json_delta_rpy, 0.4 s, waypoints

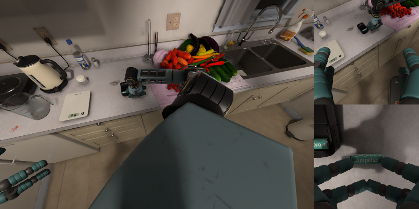R 443 -382 24, 14 -15 -98, -71 -70 1, 36, tips 19 -25 109, 19 27 112, -19 6 107, -19 -6 107. L 383 88 339, 23 -83 -51, -97 -18 -14, 112, tips 19 66 131, 19 -66 131, -19 -66 131, -19 66 131. Camera 89 -61 616, 28 -46 -84, -86 -51 0

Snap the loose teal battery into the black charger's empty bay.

{"right": {"position": {"x": 43.3, "y": 35.7, "z": 28.7}, "rotation": {"roll": -5.7, "pitch": 5.6, "yaw": -1.9}, "grip": 0.19, "thumb": {"thumb_x": 0.0, "thumb_y": 7.0, "thumb_z": -3.1}, "index": {"index_x": 0.0, "index_y": -13.0, "index_z": -7.0}, "middle": {"middle_x": 0.0, "middle_y": -8.2, "middle_z": -5.5}, "ring": {"ring_x": 0.0, "ring_y": 8.2, "ring_z": -5.5}}, "left": {"position": {"x": 0.3, "y": 0.8, "z": -0.4}}}
